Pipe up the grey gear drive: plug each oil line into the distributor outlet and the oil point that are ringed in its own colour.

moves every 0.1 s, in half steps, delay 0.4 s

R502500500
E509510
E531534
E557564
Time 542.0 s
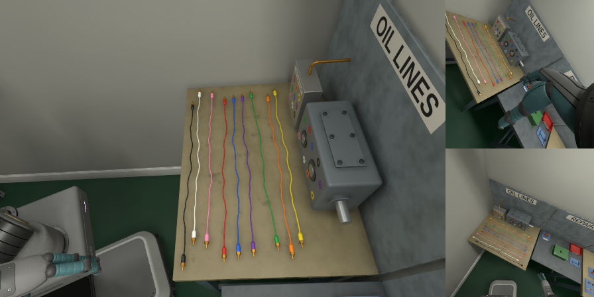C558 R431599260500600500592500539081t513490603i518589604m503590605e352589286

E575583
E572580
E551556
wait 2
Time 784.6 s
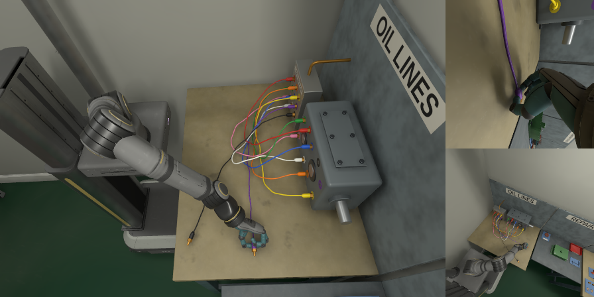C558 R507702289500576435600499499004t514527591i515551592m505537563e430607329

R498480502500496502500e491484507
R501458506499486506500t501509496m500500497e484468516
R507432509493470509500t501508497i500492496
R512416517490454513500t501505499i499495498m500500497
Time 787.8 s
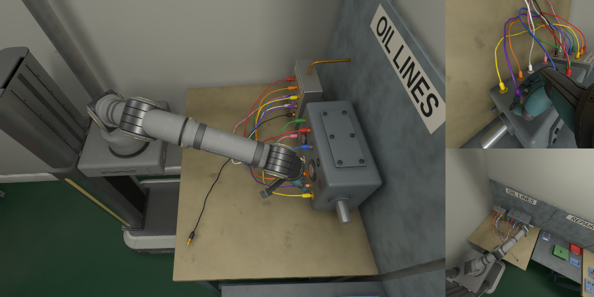C558 R544669323559572464497547588003t515528590i515549592m505538553e445609340

R516500500
R514500500
R512500500
hold
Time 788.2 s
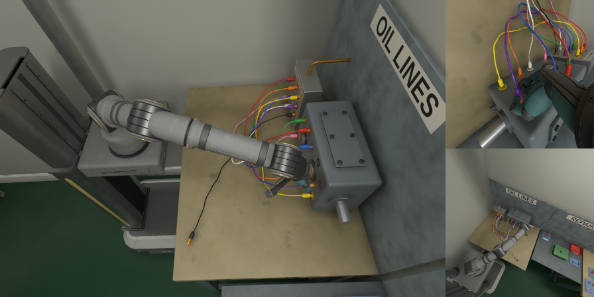C558 R547669323559572464497547588003t515528590i515549592m505538553e449613342

hold
Rt500505498i501495497
Rt500506498i501494497
Rt500507497i501493496
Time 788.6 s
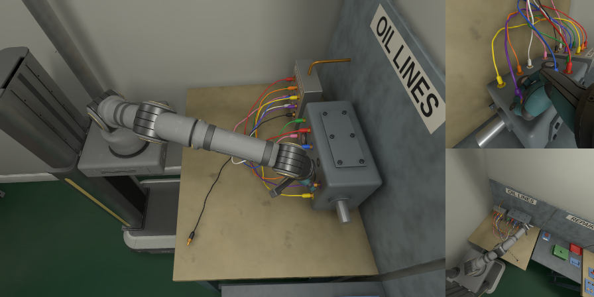C558 R549669323559572464497547588003t515528590i515549592m505538553e451615342

Rt500508496i501492495
Rt501511495i502489494
R508498499t502517491i504484490
R512498498t502518490i504484489
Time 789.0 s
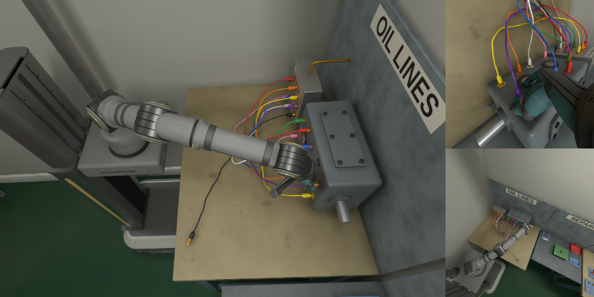C558 R549669323559572464497547588003t515528590i516549591m505538553e451615342

R516498498i503483489
R520498497
R520498495
R522496495
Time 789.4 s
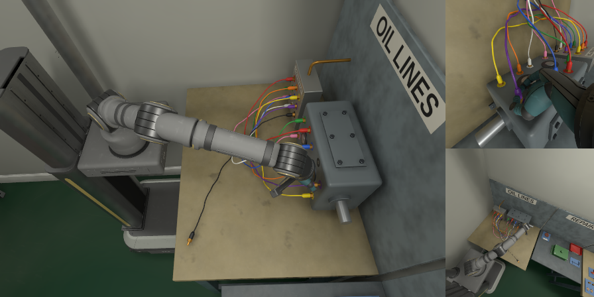C558 R549669323559572464497547588003t515528590i516549591m505538553e451615342

R524494497
R526494497
hold
hold
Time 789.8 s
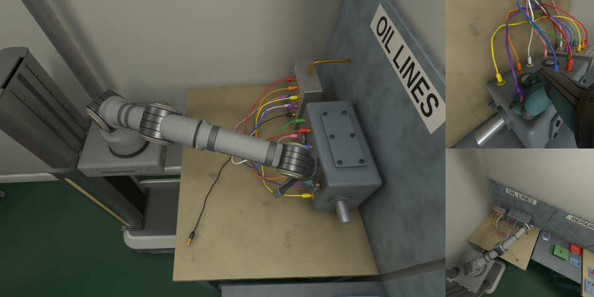C558 R551669323558573464497547588001t517530589i516550592m505538553e454620344

hold
hold
hold
hold
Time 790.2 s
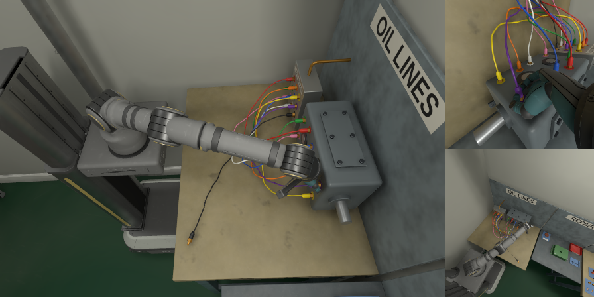C558 R553669323558573464496547588001t517530589i516550591m505538553e457624345

R508496501500500498500t499511494i502485491
R504496499t499504499i500494498
R500498500t500499500i500500501
R496496503t500498500i500501500
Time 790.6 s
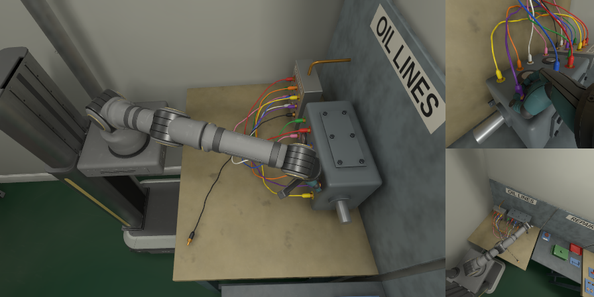C558 R553669322558573464496547588000t518532588i516551592m505538553e458625346

R487486506t500498500i500501500
R473474510500504500500t500498500i500502499
R449462511501516496500t499495501i500504499m500500501
R426460508505530491500t498495501i499504499m500499505
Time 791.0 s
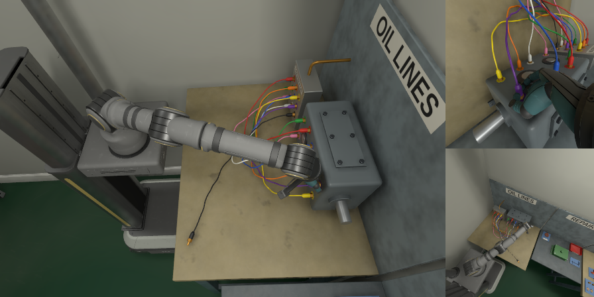C558 R553669322559572464496547588001t518531588i516552592m505538553e457623345

R405472498506548487500t497495502i499502500m500498506
R392488488508558485500m500499506
R384506479508566485500t498498501m500500505
R382518473510568485500
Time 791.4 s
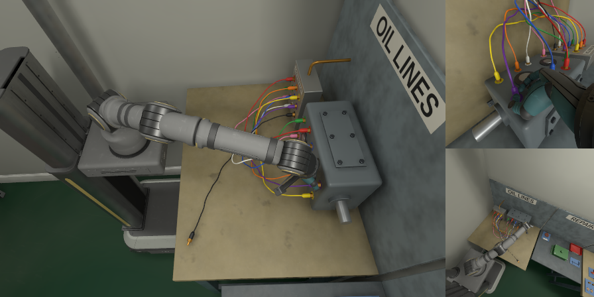C558 R549665324559572462500547588007t518527589i516555592m505538553e448610342

R383524469510570483500
R385526467510570483500m500500501
R386526464510570483500
R386528464510568483500
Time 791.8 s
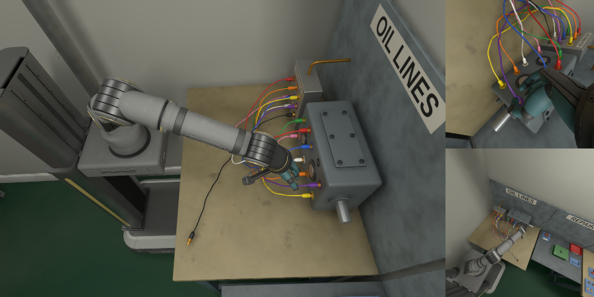C558 R536662322553569450526543586010t515523590i515557592m505536560e434596344

R386528462508568483500
R388530462508568483500
R388530462508570483500
R390530462508570483500
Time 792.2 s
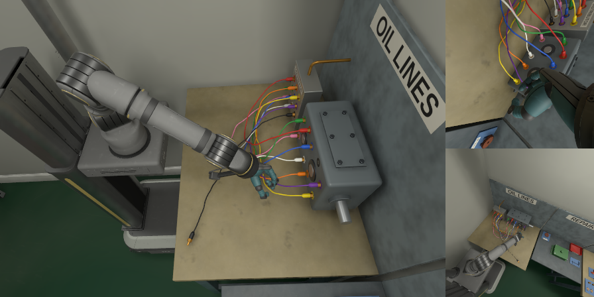C558 R517666316538567437560534572011t515523591i515556592m505536562e422586350

R390532464508570483500
R390534464508570481500
R392538464508568481500
R392542464508570481500e485500494
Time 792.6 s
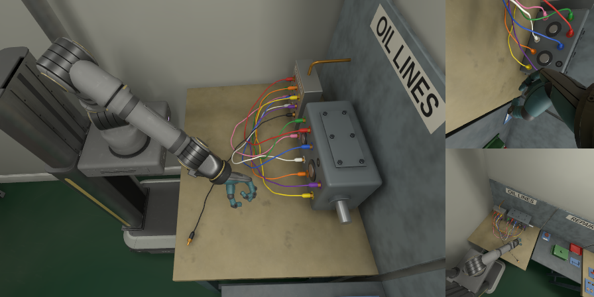C558 R500670310520568429585524547011t515523591i515556592m505536562e414582355

R396546463508570483500
R403552464510568483500
R415558469508564485500
R430560473506556485500
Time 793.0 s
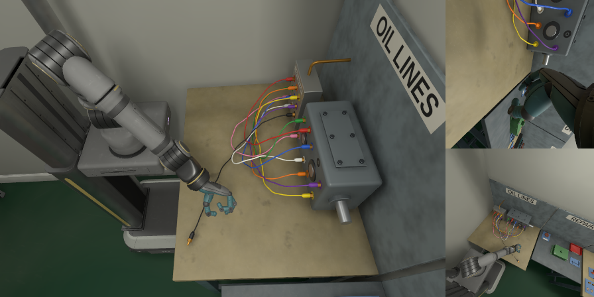C558 R480676304498570429599512509011t515523591i515556592m505536562e409580358

R451556482505540489500
R469546492503524494500
R484532498502512498500
hold
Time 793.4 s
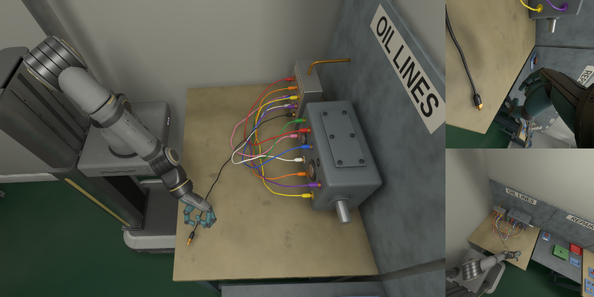C558 R465684299481575436597503474011t515523591i515556592m505536562e408582351

hold
hold
hold
R502510500500498500500i500499500e496510482
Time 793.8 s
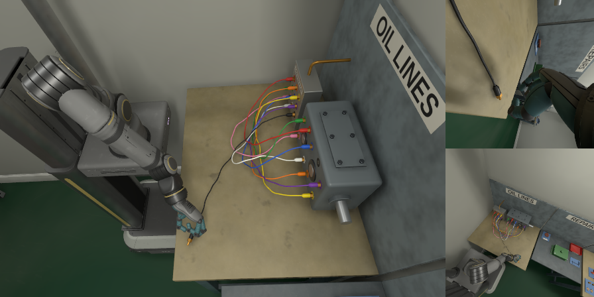C558 R460691297475576441592500461011t515523591i515556592m505536562e408585345

R504520497500496500500t500503499i500496499e494520471
R502532500t500501500i500499500e495528458
R500538500500494500500
R500538502
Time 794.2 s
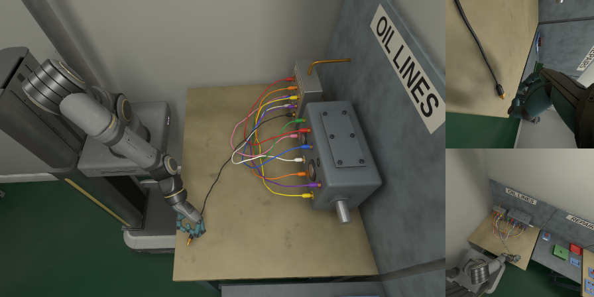C558 R459692297474576441592500460011t515523591i515556592m505536562e409586344

R500534502
R500530500
R500526500
R502522500
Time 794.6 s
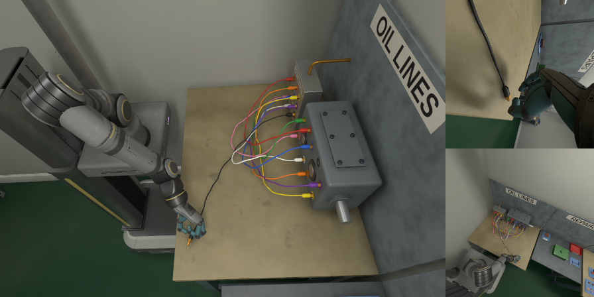C558 R459696297476576440593500462009t515524590i515555592m505536562e408589339

R502518500
R502512500
hold
hold
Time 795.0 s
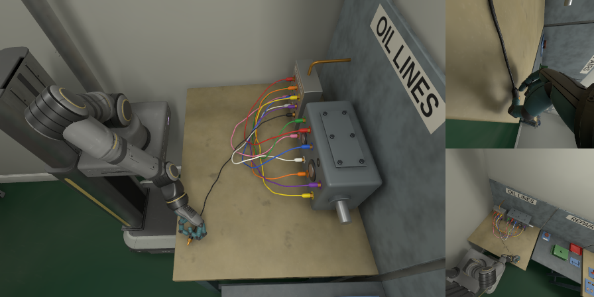C558 R459701297476576440593500463009t515524590i515555592m505536562e408594334

hold
Rt500502500i500497500
Rt500504500i500495500
hold
Ri501495500
Rt501502500i501495500
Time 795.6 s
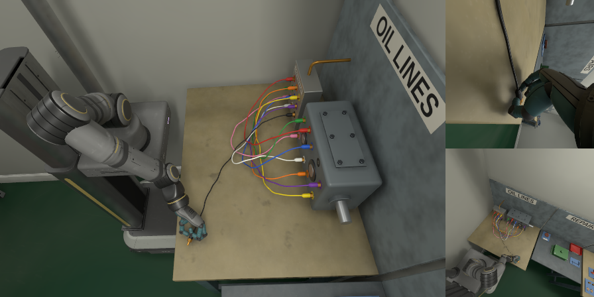C558 R459703297476576440593500463009t514524590i515555591m505536562e409595332

Ri501495500
Rt500498500i500499500
Rt500502498i500496498m500500499
Rt501506497i501493496m500500497
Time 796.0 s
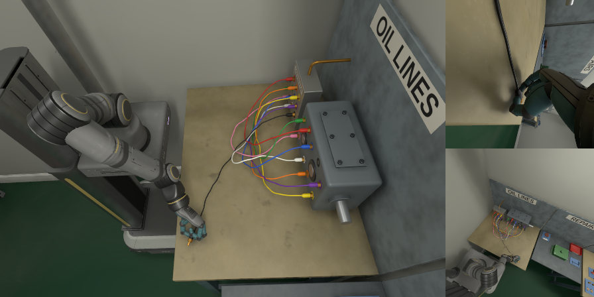C558 R460702297477576440593499463004t514527590i515552592m505536562e409595332

Rt501509496i502490495
R500500502500498502500m500500497
R501486504t501509496i502490496m500500497
R504466503500494502500
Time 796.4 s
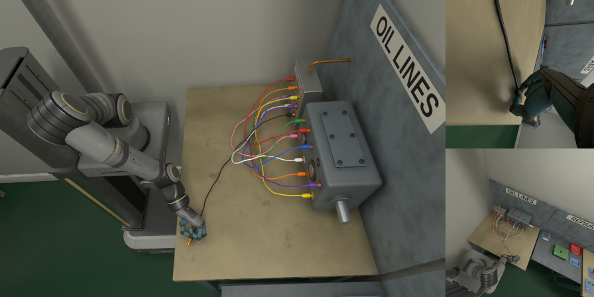C558 R459703297477576440593499463003t514527590i515550591m505536562e409595332

R518442502499482504500t501508496i501492496m500500497e485450554
R533422504497466506500t501505498i500495497
R546408512497450510500t501504499i500496498m500500497
R556398525496440513500
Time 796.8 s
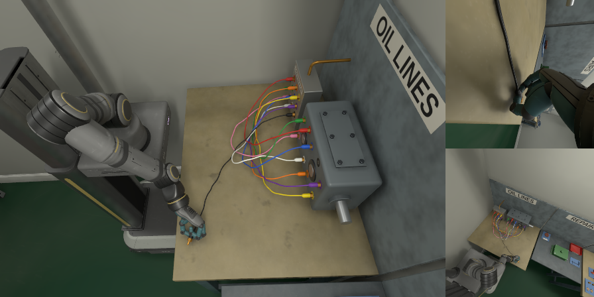C558 R459702297477576440593500464002t514528590i516549591m505536558e409595333

R563396538496434513500m500501498
R567400550494432515500t500506497i501495497
R571410551494430517500t500507497i501494497m500501499e471476568
R577416550494430517500t501508496i502493496
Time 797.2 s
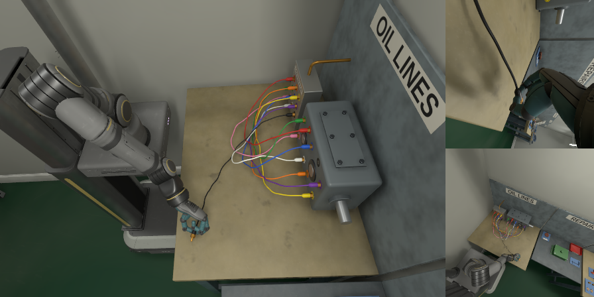C558 R465690298485575436598503481003t515527590i515549591m505536554e407587343

R583420548494432517500t501509496i502492496
R591418547494432513500t501510495i501491495
R597422550494430513500i501490494
R604430553493430511500
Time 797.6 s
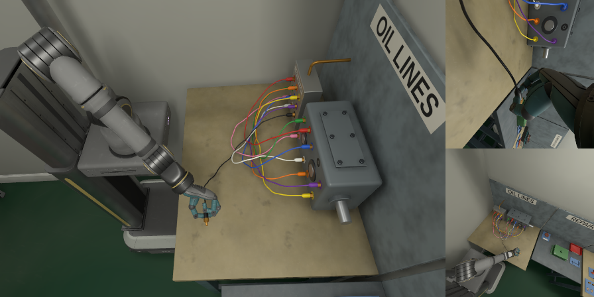C558 R476675305504573431598510517003t515528590i515549592m505537553e405579360

R608442554496430513500
R610454556496430513500
R613470560496430513500
R615482562496430513500
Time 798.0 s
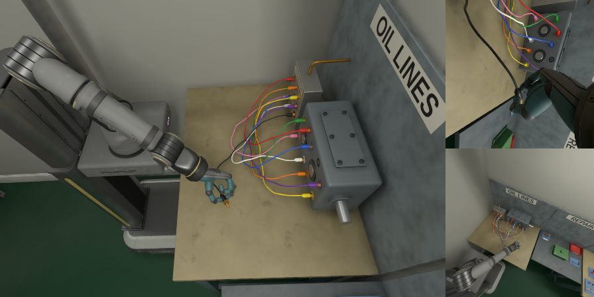C558 R490663313523572434584519550003t515528590i515549592m505538553e398581356

R617496561496430513500
R619506559494432515500
R618516555494432515500
R617522549494434513500
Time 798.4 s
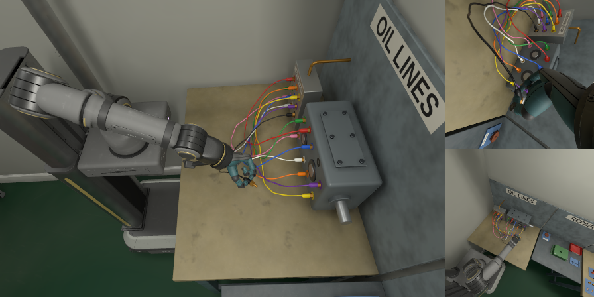C558 R507656322541572444559526576003t515528590i515549592m505538553e400587342

R606526541496440513500
R595530530495448511500
R573528521497464506500
R554524511
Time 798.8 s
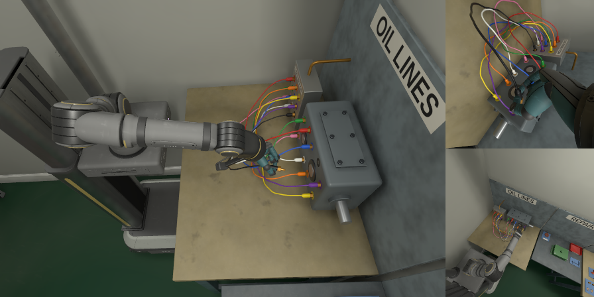C558 R526656331553574459526532591003t515528590i515549592m505538553e417599331

R533514506
R516506502500498500500t501507497i501493496
Rt501504499i501496498
hold
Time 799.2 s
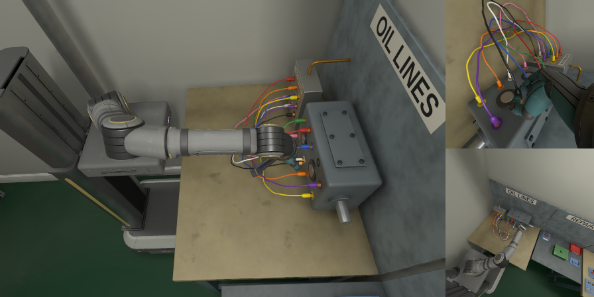C558 R540661337558577473499534594003t515528590i515549592m505538553e436612330

hold
Rt500504498
R502498500
R512498498500498500500
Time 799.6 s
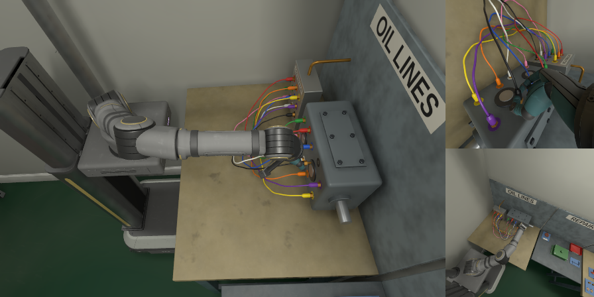C558 R543662337558577474497534594003t515528590i515549592m505538553e441615332

R522498499
R526498501
R524500501
R520500499
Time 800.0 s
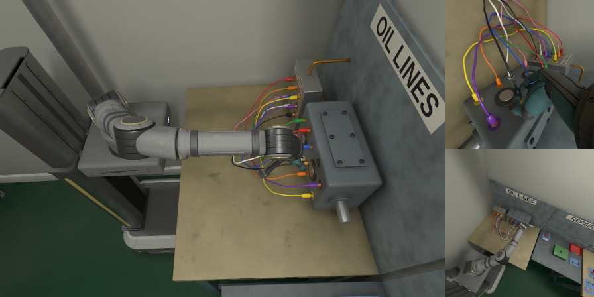C558 R543662337558577474497534594003t515528590i516549592m505538553e441615332

R516500500
R514500500
R512500500
hold
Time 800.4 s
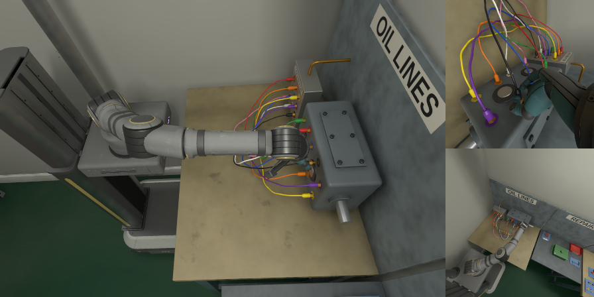C558 R547662337559577475496534594003t515528590i516549592m505538553e445617334

Ri500495497
Rt501506498i501494497
Rt500507497i501493496
Rt501508497i502492496
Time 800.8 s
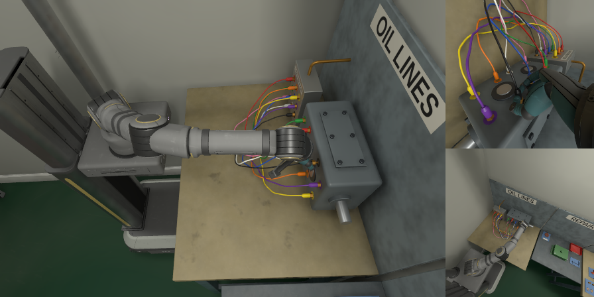C558 R549662337559577475496534594003t515528590i516549592m505538553e448619336

Rt501509496i502491495
Rt501512494i502488493
R506498501t501517491i502484489
R510498501t502517490i502484489
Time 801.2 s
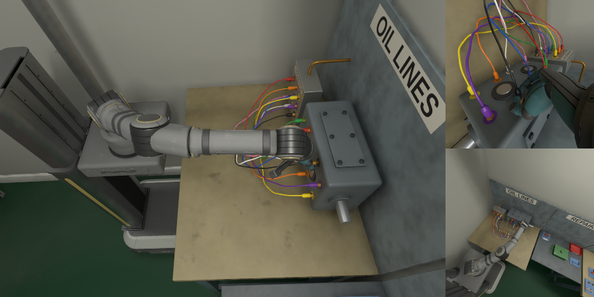C558 R549662337559577475496534594003t515528590i516549591m505538553e448619336

R514498500t502518489i502483488
R518498498
R520498495t501518490
R522498495
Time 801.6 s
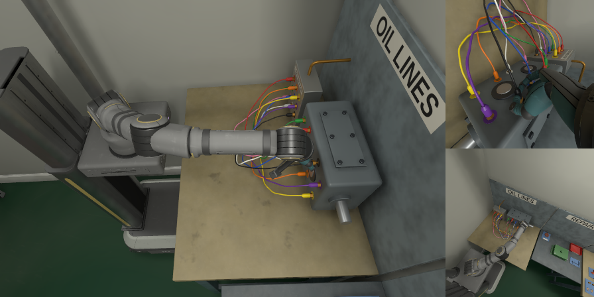C558 R549662337559577475496534594002t515528590i517549591m505538553e448619336

R524498495
R524498495
hold
hold
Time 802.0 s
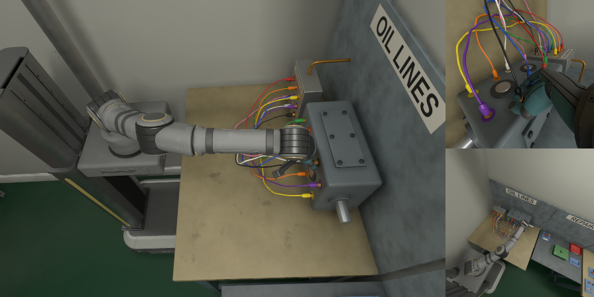C558 R551662337558577475495534594002t517529590i516549592m505538553e451621338

hold
hold
hold
R512498496t499509496i501489495
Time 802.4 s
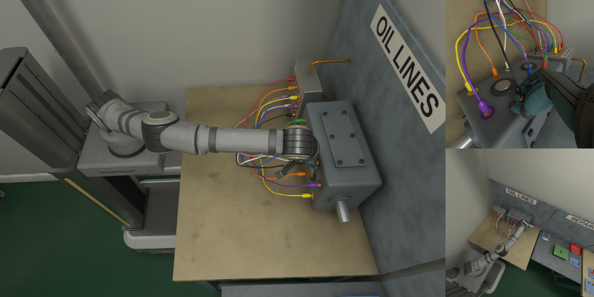C558 R552662337558577475495534594001t518530590i516550592m505538553e454623341

R508498497t500500501i500499500
R502498500t500499500i500501500
R496496501t500498500i500501500
R489488506t500497500i500502501
R475478507t500497500i500502500
R455464508t499491501i499508500m500499504
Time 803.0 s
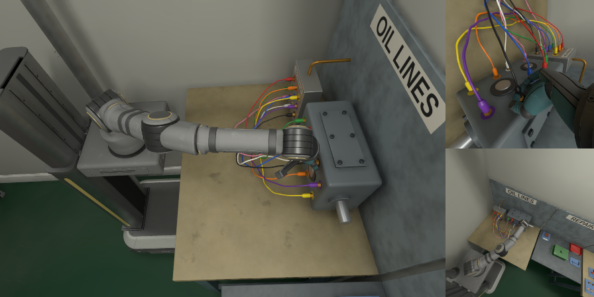C558 R552662337559577475495534594002t518530590i516551591m505538553e453622340

R436458506t497487501i498513500m500499506
R414454505t496483502i497516501m500499507
R397452501t496486503i498513503m500500505
R385448501i499507502m500500504
